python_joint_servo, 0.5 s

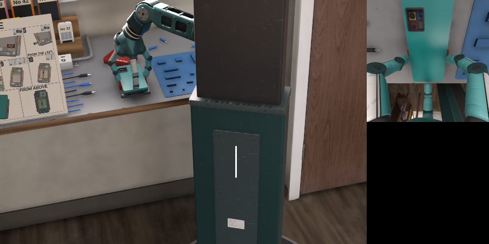R joints -76 5 95 9 -61 166, 160 392 47, -1 1 -100, -3 -100 0, 82, tips 0 -50 152, 43 25 152, -41 24 152. Torso joints 821. Base. Camera -1395 -237 979, 80 24 -55, 26 -96 -5
arm.servo_j([-1.327, 0.091, 1.652, 0.164, -1.058, 2.900])
arm.gripper.move(0.082)
arm.move_thumb(0.000, -0.050, 0.152)
arm.move_index(0.043, 0.025, 0.152)
arm.move_middle(-0.041, 0.024, 0.152)
torso.move(0.821)
base.move(0.000, 0.000, 0.000)

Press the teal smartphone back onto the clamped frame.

arm.servo_j([-1.325, 0.095, 1.695, 0.161, -1.106, 2.907])
arm.gripper.move(0.093)
arm.move_thumb(0.000, -0.053, 0.152)
arm.move_index(0.048, 0.027, 0.153)
arm.move_middle(-0.047, 0.027, 0.153)
